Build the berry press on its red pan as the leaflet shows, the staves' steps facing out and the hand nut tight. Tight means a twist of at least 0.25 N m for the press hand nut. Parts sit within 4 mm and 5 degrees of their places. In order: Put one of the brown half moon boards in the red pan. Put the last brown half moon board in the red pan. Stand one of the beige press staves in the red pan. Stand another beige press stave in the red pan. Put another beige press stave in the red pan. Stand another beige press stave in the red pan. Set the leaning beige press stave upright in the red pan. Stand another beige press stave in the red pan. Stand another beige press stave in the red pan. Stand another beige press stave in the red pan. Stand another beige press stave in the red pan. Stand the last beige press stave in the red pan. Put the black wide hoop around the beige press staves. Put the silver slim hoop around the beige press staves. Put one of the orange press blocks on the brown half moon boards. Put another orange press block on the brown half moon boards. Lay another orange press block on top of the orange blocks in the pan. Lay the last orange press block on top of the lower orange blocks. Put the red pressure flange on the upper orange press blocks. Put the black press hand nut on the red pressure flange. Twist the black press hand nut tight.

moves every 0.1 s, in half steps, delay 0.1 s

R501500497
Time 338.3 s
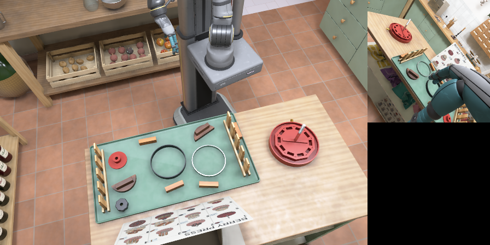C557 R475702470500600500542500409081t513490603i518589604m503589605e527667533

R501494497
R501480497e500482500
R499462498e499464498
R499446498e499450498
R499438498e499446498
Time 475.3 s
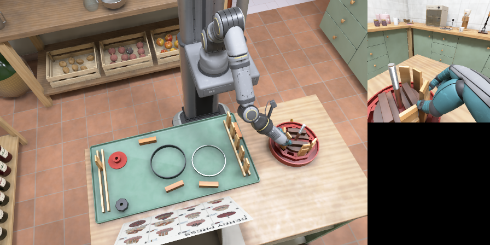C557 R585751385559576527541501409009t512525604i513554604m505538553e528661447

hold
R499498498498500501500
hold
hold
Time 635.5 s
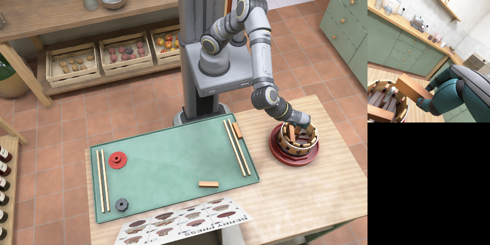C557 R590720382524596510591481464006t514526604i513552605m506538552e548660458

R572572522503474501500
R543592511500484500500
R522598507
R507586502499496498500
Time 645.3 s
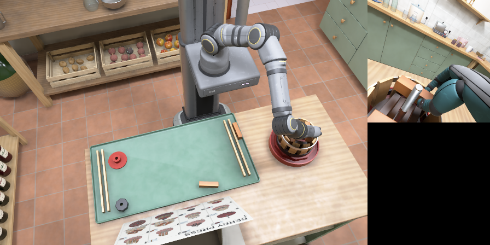C557 R605745386518594528598486483006t513526604i513552605m506538552e558677446

R498484501
hold
hold
hold
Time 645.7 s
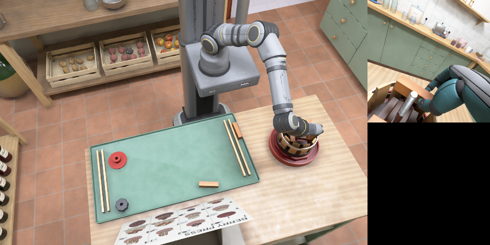C557 R605742386518594528598487483006t513526604i513552605m506538552e557675447

R497506499503498501500
R499514498
R499526498
R499534498502500499500
R498542501
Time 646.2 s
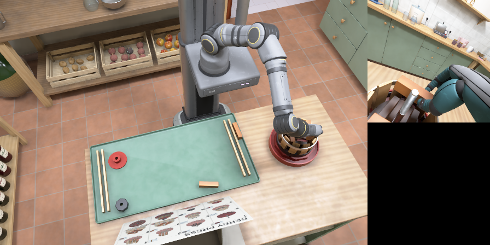C557 R605744386517594529598487484006t513526604i513552605m506538552e558676446

R498542501
R498540501
R497536499
R497530499
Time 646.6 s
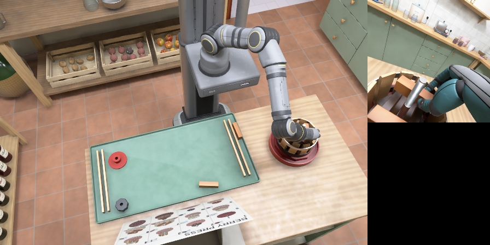C557 R605751386517594530598487484006t513526604i513552605m506538552e558679444

R497524499
R498516501
R500508500
hold
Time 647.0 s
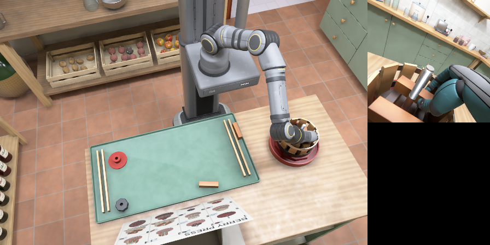C557 R604755386518594530598487484006t513526604i513552605m506538552e559681443

hold
R499496498
R500492500
R500492500501502497500
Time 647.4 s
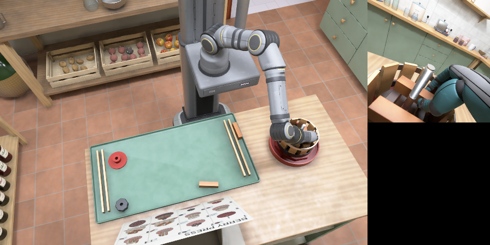C557 R604755386518594530598487484006t513527604i513552605m506538552e559681443

hold
R497502499501502497500e504504500
R497508499
hold
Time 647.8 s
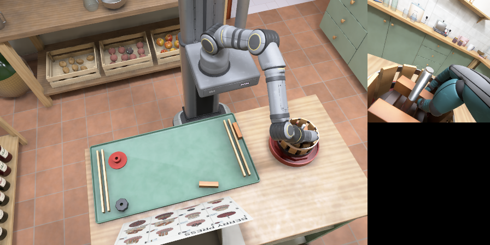C557 R605754386519594530597486483006t513526604i513552605m506538552e558681443

hold
hold
R500498500
R502496499
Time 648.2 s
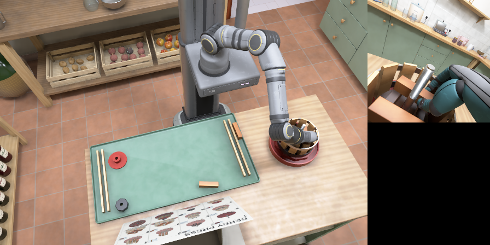C557 R605755386519593530597486482006t513527604i513552605m506538552e559681443

R502498499
R504500499
R502502499
hold
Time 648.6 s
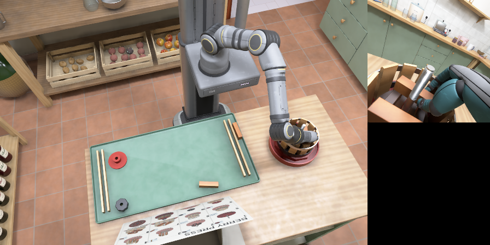C557 R605755386519594530597486482006t513526604i513552605m506538552e559681443

hold
Rt500505499i501493498
Rt500499500i500499500
Ri500501500
Rt500499500i500502500
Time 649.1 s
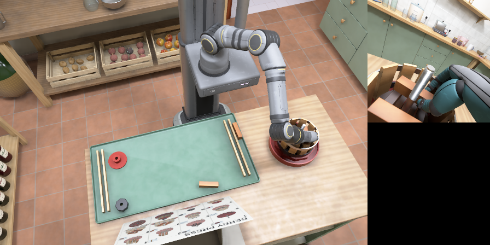C557 R605755386519593530597485482007t513525604i513552605m506538552e559681443

Rt500498500i500502500
hold
hold
Rt500501500
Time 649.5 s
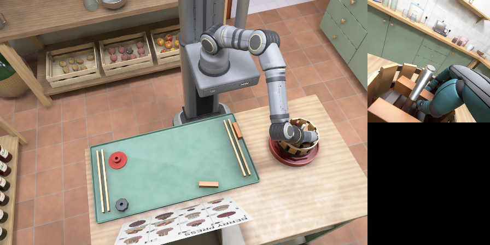C557 R605755386519593530597485482011t513523604i513555606m506538552e559681443

R499492498t500501500
R499476498
R499456498
R500440500
R497430499i500501500
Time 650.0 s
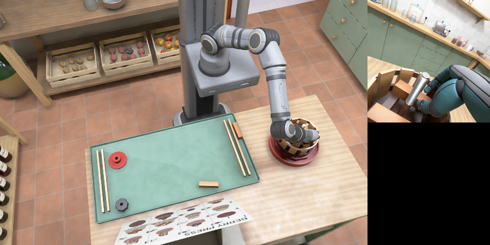C557 R605751386519593530597486482010t513524604i513555606m506538552e559680444

R495422498500502500500t500499500m500499504
R477426491501508502500m500498506
R449442483500520504500i500501500m499499507e483462524
R419464473499532509500t500499501m500498504e481462524
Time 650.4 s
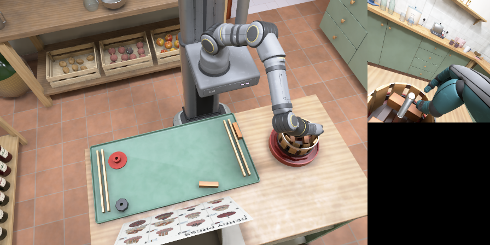C557 R603739385519594529597486480011t513523604i513556606m506536557e556675446

R402486467498540511500m500499503e480466521
R394504463498542511500t500499500m500500502e480472514
R389516461498544511500e481480507
R388524459499544513500
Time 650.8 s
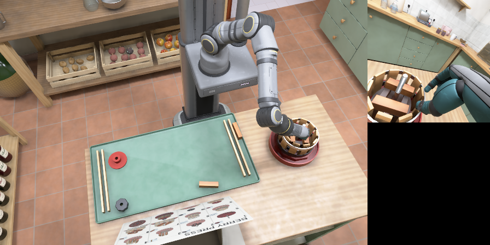C557 R588737380520595524591491460012t512522605i513557606m506536561e553669449

R386528460501546513500m500501501
R386530460501546515500
R386532460503546514500
R386532460503546514500m500500501e492508484
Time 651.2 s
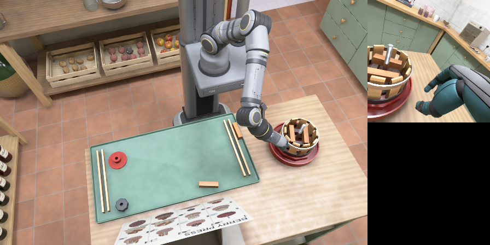C557 R570742373519596519578497438012t512522604i513557606m505536562e550667449

R386532460503546514500e495514481
R386532460505546513500e495518476
R386532460505546513500e491522471
R386532460507546512500e490526468
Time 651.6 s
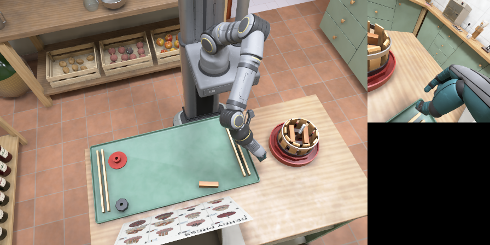C557 R551747367516597517559504419012t512522604i513557606m506536562e549669446

R388532459506546510500e488530464
R388530459506546510500
R388532459506546510500
R388534459508544510500
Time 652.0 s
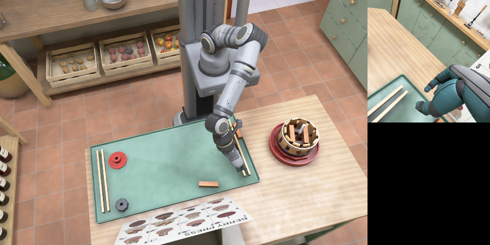C557 R533752360515597517536511407012t512522604i513557606m506536562e547674440

R391534460510544509500
R393536462510542509500e475552456
R398538464509542507500e474556459
R413538469507536506500
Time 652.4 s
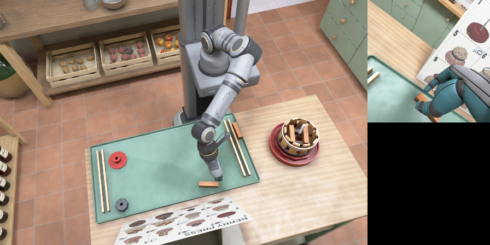C557 R515758353514597519511517402012t512522604i513557606m506536562e542681433

R432538474506528504500
R453530484503518503500
R476520492
hold
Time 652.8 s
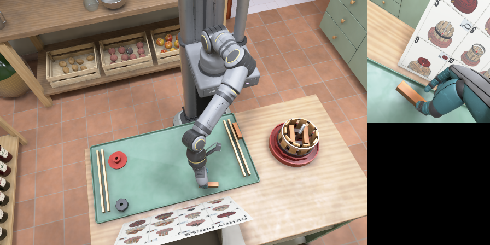C557 R504764350515597520496521402012t512522604i513557606m506536562e538689427

R497502499
hold
hold
R500510500500502500500t500497500i500502500
R498524501t500495500i500505500
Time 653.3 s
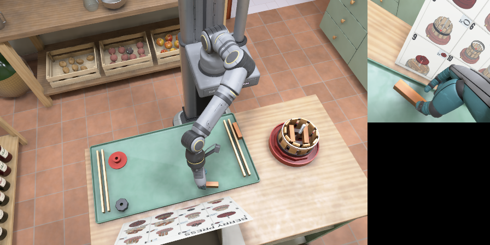C557 R504765349515597520495521402012t512522604i513557606m506536562e537690427

R498536501
R498540501
R498538501
R498532501
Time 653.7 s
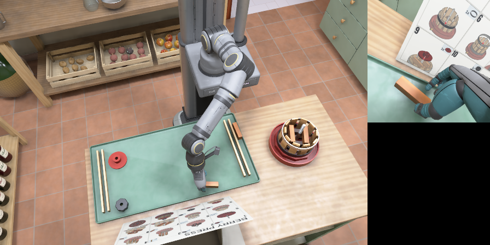C557 R503770349515597520494521402019t512517604i513562606m506536563e537691426

hold
R500510500
hold
hold
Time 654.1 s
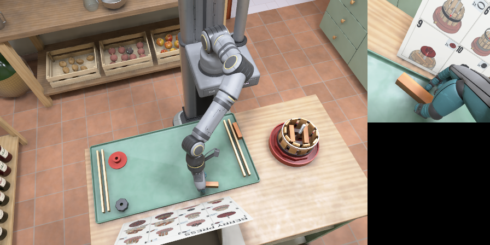C557 R503774349515597520494521402019t512517604i513562606m506536563e536693425

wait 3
Rt501505500i500494500
hold
Rt500505500i500494500
Rt500504500i500494500
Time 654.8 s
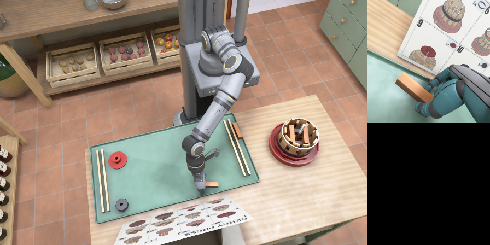C557 R503774349515597520494521402014t513520604i513558606m506536563e536693425

Rt500504500i500494500
Ri501493499
Rt500501500i501496499
Rt500506498i501492497m500500499
